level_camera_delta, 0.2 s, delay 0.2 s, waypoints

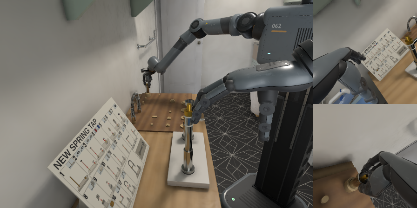R -95 472 1355, -1 100 3, -44 -3 90, 15, tips 14 25 123, 25 68 124, 6 44 65, -13 41 57. L 127 184 299, -24 97 10, 89 26 -38, 96, tips 17 13 122, 29 -106 123, 6 -107 125, -18 -107 121. Base. Camera 570, -3 42 91, 100 6 0

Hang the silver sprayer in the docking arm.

R501453494501499501485t508531489i498470488m500500499r500500500 L500500500501500500500 B500500500
